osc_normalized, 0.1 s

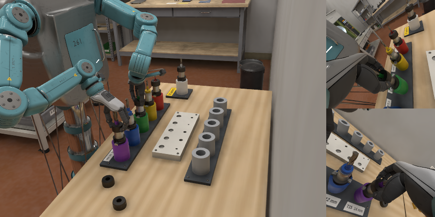R 323 -194 149, 0 1 -100, 98 -21 0, 33, tips 12 23 124, 25 70 125, 6 72 125. L 323 4 150, 0 1 -100, 69 -72 0, 32, tips 19 -23 124, 24 -71 125, 5 -69 124. Base. Camera 805 -1007 702, -31 83 -47, 95 32 -6

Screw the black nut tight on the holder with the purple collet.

[0.001, -0.002, 0.000, 0.001, -0.001, 0.253, 0.56, 0.035, 0.040, 0.000, -0.006, -0.011, 0.000, 0.007, -0.019, 0.000, 0.000, 0.000, 0.000, 0.000, 0.000, 0.000, 0.64, -0.011, 0.002, 0.000, 0.000, 0.000, 0.000, 0.000, 0.000, 0.000, 0.000, 0.000, 0.000]
